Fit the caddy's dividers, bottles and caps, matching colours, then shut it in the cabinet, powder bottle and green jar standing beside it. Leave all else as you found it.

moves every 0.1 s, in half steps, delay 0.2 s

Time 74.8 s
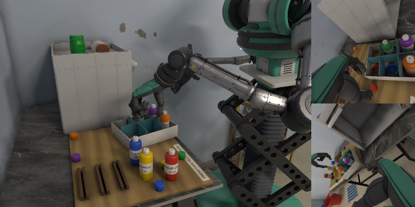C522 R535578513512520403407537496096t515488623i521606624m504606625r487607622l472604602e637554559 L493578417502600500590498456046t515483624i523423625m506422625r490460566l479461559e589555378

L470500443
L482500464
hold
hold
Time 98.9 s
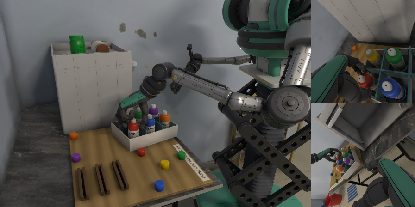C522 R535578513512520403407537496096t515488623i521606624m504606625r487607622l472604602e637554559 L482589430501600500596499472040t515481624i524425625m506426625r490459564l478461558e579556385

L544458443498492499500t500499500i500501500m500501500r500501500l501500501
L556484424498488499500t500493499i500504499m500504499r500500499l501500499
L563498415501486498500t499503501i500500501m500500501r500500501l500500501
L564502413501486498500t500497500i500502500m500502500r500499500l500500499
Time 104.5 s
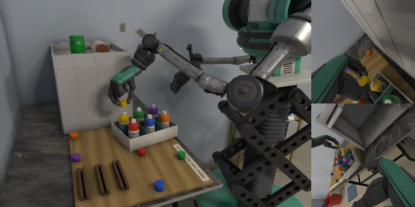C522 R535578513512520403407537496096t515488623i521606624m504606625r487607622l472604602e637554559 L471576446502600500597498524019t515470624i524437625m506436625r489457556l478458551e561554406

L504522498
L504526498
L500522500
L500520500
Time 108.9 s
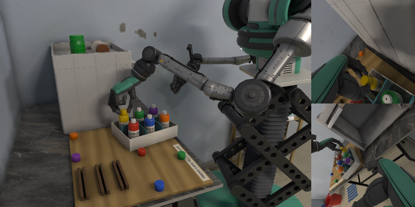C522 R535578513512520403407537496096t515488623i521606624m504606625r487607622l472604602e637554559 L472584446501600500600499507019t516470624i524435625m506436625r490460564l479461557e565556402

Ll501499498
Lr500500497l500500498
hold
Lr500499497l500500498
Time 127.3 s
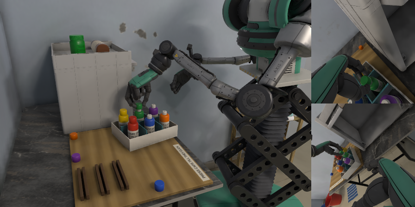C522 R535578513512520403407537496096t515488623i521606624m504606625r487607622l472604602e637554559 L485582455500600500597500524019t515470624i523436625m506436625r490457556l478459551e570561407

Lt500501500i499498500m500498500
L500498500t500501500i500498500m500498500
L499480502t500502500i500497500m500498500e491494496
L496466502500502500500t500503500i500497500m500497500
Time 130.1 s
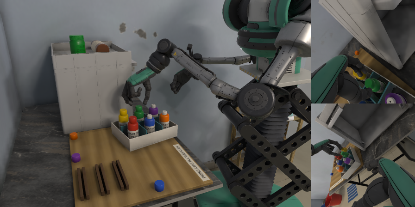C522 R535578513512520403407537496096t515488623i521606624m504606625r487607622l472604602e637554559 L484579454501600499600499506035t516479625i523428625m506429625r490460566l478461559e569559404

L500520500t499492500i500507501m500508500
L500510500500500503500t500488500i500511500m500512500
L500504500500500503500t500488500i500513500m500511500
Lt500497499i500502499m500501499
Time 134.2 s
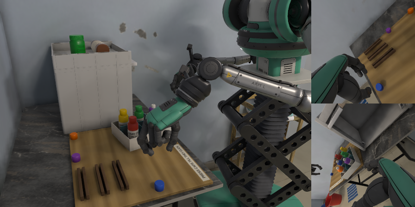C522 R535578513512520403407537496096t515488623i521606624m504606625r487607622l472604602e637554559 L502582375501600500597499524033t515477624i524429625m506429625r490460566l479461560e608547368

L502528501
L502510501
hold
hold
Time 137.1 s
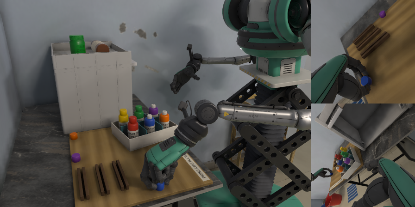C522 R535578513512520403407537496096t515488623i521606624m504606625r487607622l472604602e637554559 L503603374501600500597499524019t515471624i524437625m506437625r490459558l479461553e611552373

L498400513r499499499l500499499
L496408532
L493436564
L491466590
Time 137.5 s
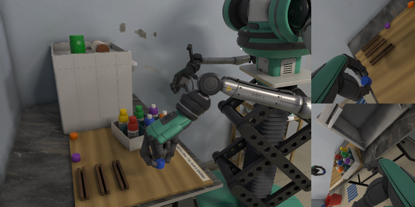C522 R535578513512520403407537496096t515488623i521606624m504606625r487607622l472604602e637554559 L502585375500600500597500524019t515471624i524437625m506437625r490459557l478459551e609549369

L490488604
L490496604
L489500606
L489500606
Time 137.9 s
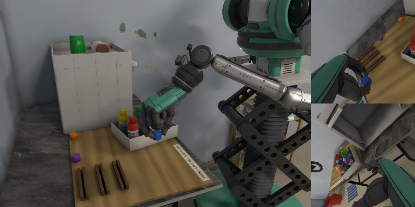C522 R535578513512520403407537496096t515488623i521606624m504606625r487607622l472604602e637554559 L500576392501600500597500524019t515471624i524437625m506437625r490458556l478459551e601551371

L489500606
L489500606
L488500603
L490498597
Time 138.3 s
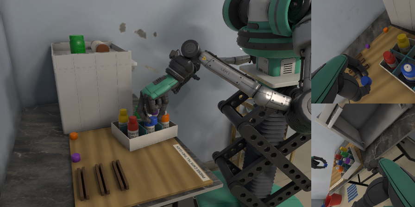C522 R535578513512520403407537496096t515488623i521606624m504606625r487607622l472604602e637554559 L498576415500600499597500524019t515471624i524437625m506437625r490458556l478459551e591557380

L492498581
L494500558
L497500530
hold
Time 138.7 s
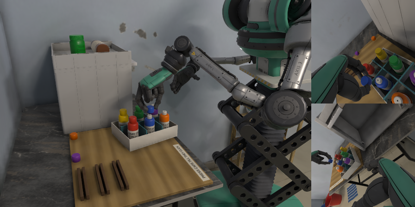C522 R535578513512520403407537496096t515488623i521606624m504606625r487607622l472604602e637554559 L495575435500600499597500524019t515471624i524437625m506437625r490458556l478459551e581561392

hold
hold
L500510497
L500522497
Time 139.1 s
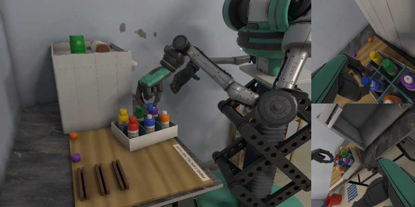C522 R535578513512520403407537496096t515488623i521606624m504606625r487607622l472604602e637554559 L495575439500600499597500524019t515471624i524437625m506437625r490458556l478459551e579561395

L500526497
L500522500
L500520500
L500518500t500490498i499505499m500505499r500499500
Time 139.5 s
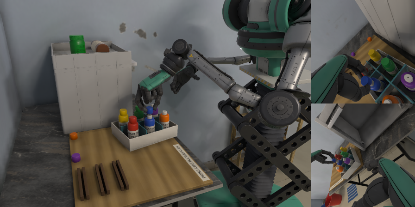C522 R535578513512520403407537496096t515488623i521606624m504606625r487607622l472604602e637554559 L495579439500600500597500524019t515471624i524437625m506437625r490458556l478459551e581562394

L501512498t500497499i500502499m500502499
L501508498t500501500i500499500m500499500r500501500
Lt500501500i500498500m500499500r500501500
L500498500t500501500i500498500m500498500
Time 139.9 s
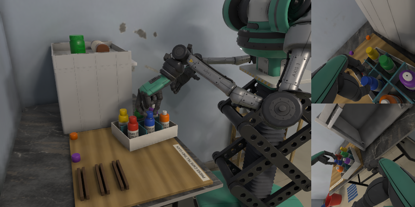C522 R535578513512520403407537496096t515488623i521606624m504606625r487607622l472604602e637554559 L495583439500600500597500524019t514471624i524437625m506437625r490457556l478459551e582562394

L497480500t500502500i500497500m500497500
L494464501500504500500t500503500i500497500m500497500e482490494
L487472501500512500500i500497500m500497500r500501502l500501501
L477492501500522500500m500498500r500502503l501502505
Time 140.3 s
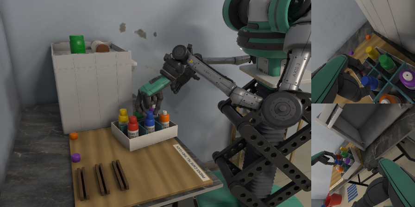C522 R535578513512520403407537496096t515488623i521606624m504606625r487607622l472604602e637554559 L495582439500600500597500524024t514473624i524434625m506434625r490458556l478459551e582562394

L474504501500522500500r500501506l500501504
L480504500500518500500t501500500i500499500r500500504
L489502502500510500500r500500503l500500502
L497502500500504500500r500500502
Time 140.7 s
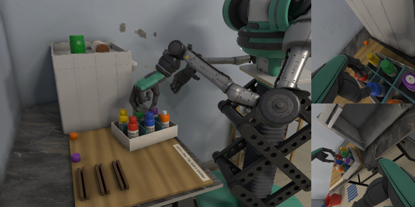C522 R535578513512520403407537496096t515488623i521606624m504606625r487607622l472604602e637554559 L491579439500600499599500511029t514476624i524432625m506431625r490460560l478461555e578560392

L502506501r500500502l501500502
L500512500r500500502
L500518500501500498500r500500502l500500502
L500526500r500500502l500500502
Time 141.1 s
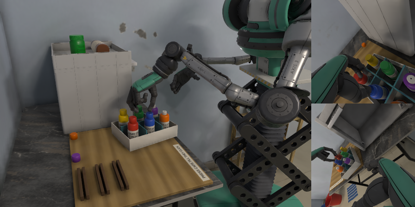C522 R535578513512520403407537496096t515488623i521606624m504606625r487607622l472604602e637554559 L489580439501600499600499506029t515476624i524431625m506431625r490460564l478461557e578559392

L501538498501500496500
L500544497499500494500t500500501
L500546497
L500542497
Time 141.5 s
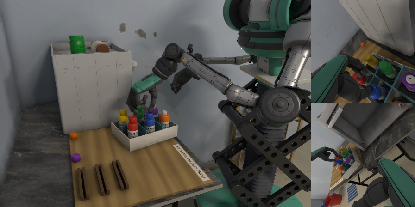C522 R536578513512520403407537496096t515488623i521606624m504606625r487607622l472604602e637554559 L489581439501600500600499506029t514475623i524431625m506431625r490460566l478460559e578559392

L502524497497498500500
L502506497496498505500t502503502i500498500m500497500
L504496498
L508490499500500507500t501504501
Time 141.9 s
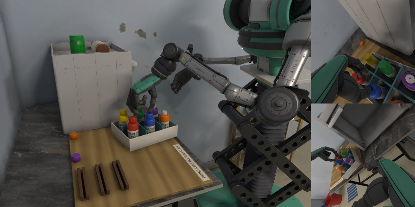C522 R536578513512520403407537496096t515488623i521606624m504606625r487607622l472604602e637554559 L489581439504600500600496506029t514475624i524431625m506431625r490460566l478460559e577559393

L520490500
L529494501t500501500
L527500500500500500500t499499499
L517506500
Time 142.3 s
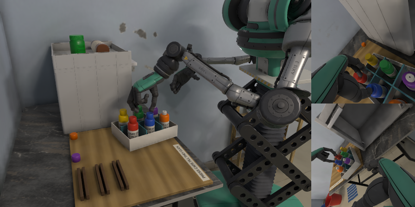C522 R535578513512520403407537496096t515488623i521606624m504606625r487607622l472604602e637554559 L491579439500600500600500506035t516479625i524429625m506428625r490460566l478460559e579560391

L507518500500500497500
L502524501t500497500i500502500m500503500
L500520500t500491500i500507500m500508500
L500512500t500488500i500511500m500512500
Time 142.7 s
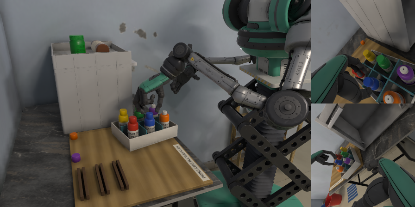C522 R535578513512520403407537496096t515488623i521606624m504606625r487607622l472604602e637554559 L495581439501600500600499506034t515478624i524429625m506428625r490460566l478460559e583560390

Lt500489500i500511500m500511500
L500502500500500503500t500498499i499499500m500501499
Lt501492497i499499499m500501497r500500498l501500499
L500502500500500500500t502486495i498501498m500504496r500500497l501500497
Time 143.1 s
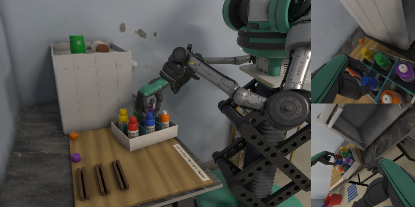C522 R535578513512520403407537496096t515488623i521606624m504606625r487607622l472604602e637554559 L495584439501600499600499506019t515471625i525437626m506436627r490460566l478460559e583561390

L500494500i499505498m500506497r500500497
L500488500i499507498m500508497r500500497l501500498
Lt500489497m500508498r500500497l501500498
L500494500r500500497l500500498
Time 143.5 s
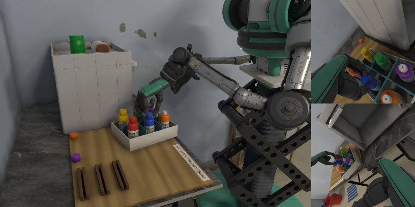C522 R535578513512520403407537496096t515488623i521606624m504606625r487607622l472604602e637554559 L495584439501600500600499506019t516469624i524435625m506435625r490460563l479460557e584561390

Lr500500497l500500498
hold
Lt500487496r500499497l500499498
L500502500
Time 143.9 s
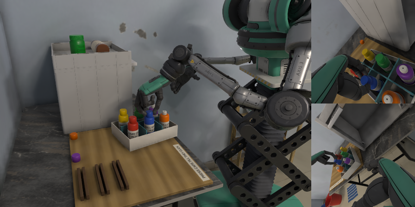C522 R535578513512520403407537496096t515488623i521606624m504606625r487607622l472604602e637554559 L495582439500600500600500506019t516469624i524436625m506436625r490460560l479460554e583560390

L500508500t500488497i499505499
L500510500t500494499i500502500m500503499r500500501
L500508500t501500500i500500499m500500499r500501501l500501501
Lt500501500i500499500m500499500
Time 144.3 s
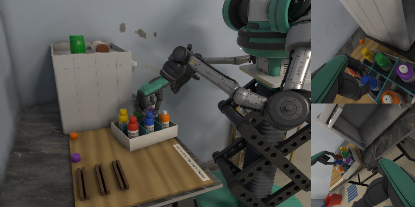C522 R535578513512520403407537496096t515488623i521606624m504606625r487607622l472604602e637554559 L495583439500600500600500506019t515469624i524436625m506435625r490459557l478459552e583561390

Lt500502500i500498500m500498500
L500486500t500502500i500498500m500498500
L500464500t500500499i499500500m500501500
L484450491500498500500t500505500i500496500m500496500r500500501l500500501
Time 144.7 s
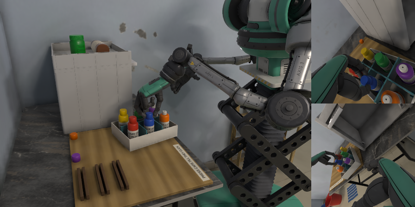C522 R535578513512520403407537496096t515488623i521606624m504606625r487607622l472604602e637554559 L495584439501600500600500506023t516472624i524434625m506433625r490460558l478460553e584561390

L458450476500496500500i500497500r500500503l500500503
L431466462500494500500i500497500r500500503
L415486450500492500500l500500503e450474500
L409496445500492500500r500500502
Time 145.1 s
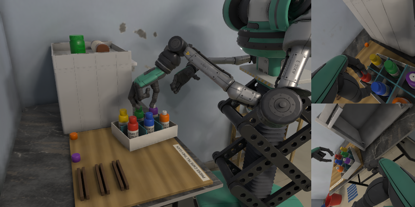C522 R535578513512520403407537496096t515488623i521606624m504606625r487607622l472604602e637554559 L489574436500600500600500508031t515476624i524431625m506430625r490461561l478460555e578559391

L406498446500492500500r500500502l501500502
L408498447499492502500r500500502
L406498446500492503500i500499501r500500502l501500502
L406500446500492503500
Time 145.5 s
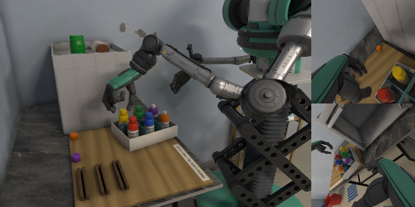C522 R535578513512520403407537496096t515488623i521606624m504606625r487607622l472604602e637554559 L470573424502600500599498514032t515477624i524430625m506429625r490461563l478460558e567553392

L406500446499492502500r500500502
L409510448499490502500r500499501
L414526449499492502500
L436554463499494502500
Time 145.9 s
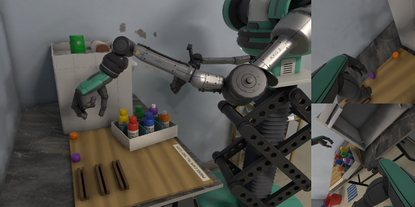C522 R535578513512520403407537496096t515488623i521606624m504606625r487607622l472604602e637554559 L450573413502600500598498520033t515477624i524429626m506429625r490461565l479460559e555545396

L465580479
L488586493
L497572498
L500546500
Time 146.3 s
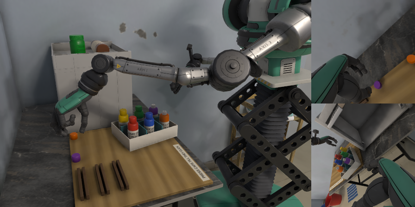C522 R535578513512520403407537496096t515488623i521606624m504606625r487607622l472604602e637554559 L439586406502600500597498523033t515477624i524429626m506429625r491460566l479460559e547537402

hold
hold
hold
L501504498
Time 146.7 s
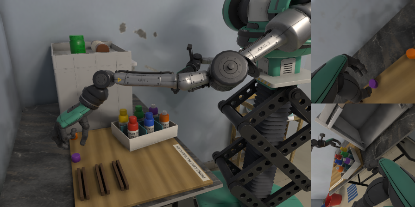C522 R535578513512520403407537496096t515488623i521606624m504606625r487607622l472604602e637554559 L439594406501600499597499523033t515477624i524429626m506429625r491460566l479460559e546538405

L502522501
L502542501
L502550501
L500544500
L500526500
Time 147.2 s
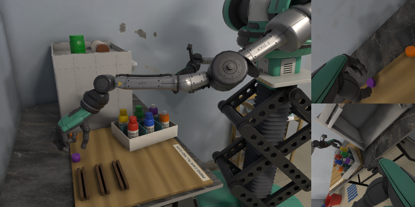C522 R535578513512520403407537496096t515488623i521606624m504606625r487607622l472604602e637554559 L439599406501600499597499523033t515477624i524429626m506429625r491460566l479460559e546538406

hold
hold
Lt500497500i500505500m500503500
Lt500491500i500510500m500508500
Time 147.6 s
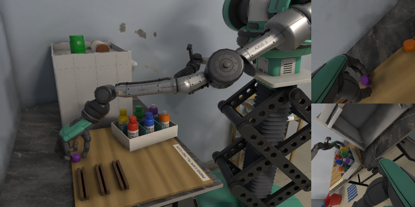C522 R535578513512520403407537496096t515488623i521606624m504606625r487607622l472604602e637554559 L439605406501600499597499523033t515477624i524429626m506429625r491460566l479460559e545537408

Lt500488500i500513500m500512500
Lt500490500i500507499m500511500
Lt500498499i500503499m500501499
Lt501491497i499504498m500502498r500500499l500500499
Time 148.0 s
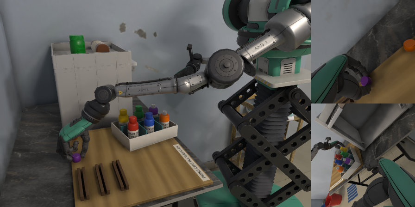C522 R535578513512520403407537496096t515488623i521606624m504606625r487607622l472604602e637554559 L439605406501600499597499523020t515471625i524437627m506436626r491460566l479460559e545538408

Lt501485495i498507498m500504497r500500497l500500497
Lt501484495i498508497m500506497
Lr500500497l501500497
Lt501486496r499500497
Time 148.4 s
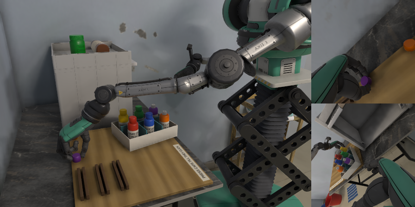C522 R535578513512520403407537496096t515488623i521606624m504606625r487607622l472604602e637554559 L439605406501600499597499523019t515470625i524437626m506436626r491460564l479460558e545538408

Ll500500498
Lr500500497l500500498
hold
L500496500t502486496r500499497l500499498
L500474500
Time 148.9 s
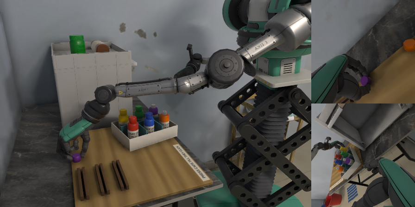C522 R535578513512520403407537496096t515488623i521606624m504606625r487607622l472604602e637554559 L439605406501600499597499523018t515470624i524438626m506436625r490460560l479460554e545538408

L500448500
L500420500r500499499l500499498
L503400502
L517398515e512504467
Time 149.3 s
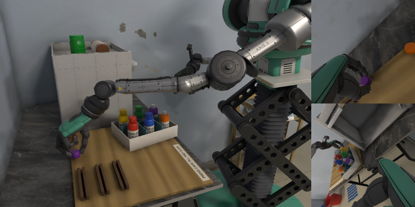C522 R535578513512520403407537496096t515488623i521606624m504606625r487607622l472604602e637554559 L439600406501600499597499523018t516470624i524437626m506436625r490459557l478459552e546539406

L535410531r499499499
L556442552
L572472568
L582494578
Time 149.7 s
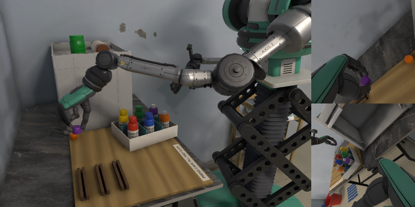C522 R535578513512520403407537496096t515488623i521606624m504606625r487607622l472604602e637554559 L442580409501600499597500523018t516470624i524437626m506436625r490458556l478458551e549540400

L583500579
L583502579
L583502579
L581502579
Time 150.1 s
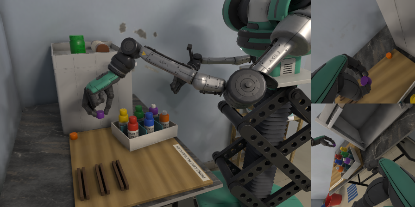C522 R535578513512520403407537496096t515488623i521606624m504606625r487607622l472604602e637554559 L458575424500600499597500524018t516470624i524437626m506436625r489458556l478458551e558550399

L581502579
L582502581
L583502579e525522521
L581502579e522518524
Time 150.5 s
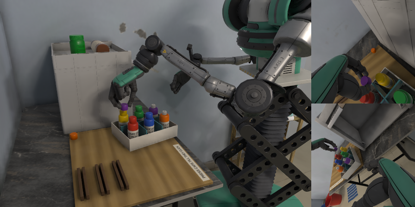C522 R535578513512520403407537496096t515488623i521606624m504606625r487607622l472604602e637554559 L475575441500600499597500524018t516470624i524437626m506436625r489458556l478458551e566557401

L576502576e520518527
L564502562
L547500544
L525500523
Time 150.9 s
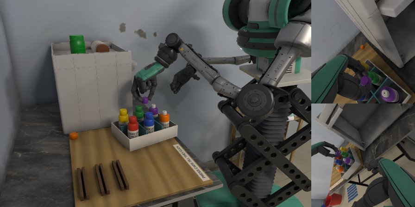C522 R535578513512520403407537496096t515488623i521606624m504606625r487607622l472604602e637554559 L492575457500600499597500524018t516470624i524437626m506436625r489458556l478458551e571561406

hold
hold
hold
L497510500
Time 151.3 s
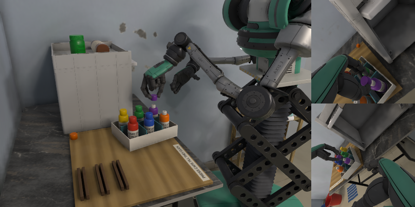C522 R535578513512520403407537496096t515488623i521606624m504606625r487607622l472604602e637554559 L499576463500600499597500524018t516470624i524437626m506436625r489458556l478458551e572563409

L494522501
L497526500
L500522500
L500520500
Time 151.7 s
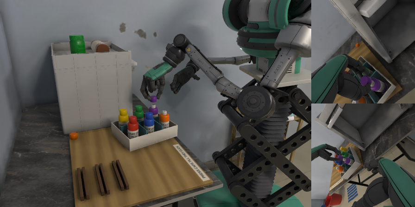C522 R535578513512520403407537496096t515488623i521606624m504606625r487607622l472604602e637554559 L498578463501600499597499524018t516470624i524437626m506436625r489458556l478458551e573563409

L500518500t500489497i499506498m500504498r500499500
L500512500t500496499i500502499m500501499r500499500
L500506500t500501500i500499500m500499500r500501500
Lt500501500i500499500m500499500r500501500
